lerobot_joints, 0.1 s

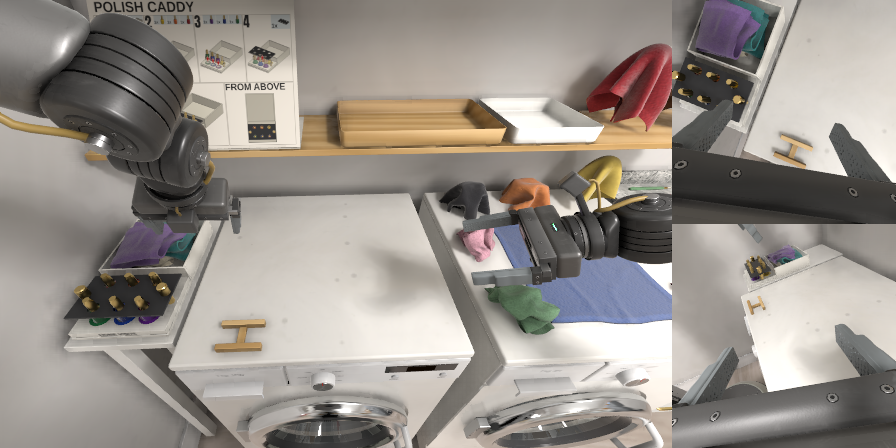R joints 98 81 -98 128 -25 25 -101, 440 -248 223, 25 88 -41, 96 -27 0, 110. L joints 138 17 -122 125 -70 7 15, 502 210 240, 41 23 -89, 15 -97 -18, 110. Torso joints 704. Base. Head -3 41. Camera 134 -5 558, 75 -4 -66, -5 -100 0
{"right_j1.pos": 98.0, "right_j2.pos": 81.0, "right_j3.pos": -98.3, "right_j4.pos": 127.8, "right_j5.pos": -25.4, "right_j6.pos": 25.4, "right_j7.pos": -101.2, "right_grip.pos": 100, "left_j1.pos": 137.9, "left_j2.pos": 17.3, "left_j3.pos": -122.3, "left_j4.pos": 125.4, "left_j5.pos": -70.2, "left_j6.pos": 7.3, "left_j7.pos": 15.4, "left_grip.pos": 100, "t1.pos": 704.0, "forward.pos": 0.0, "left.pos": 0.0, "turn_left.pos": 0.0, "pan.pos": -3.0, "tilt.pos": 41.3}

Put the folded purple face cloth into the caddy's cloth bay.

{"done": true}
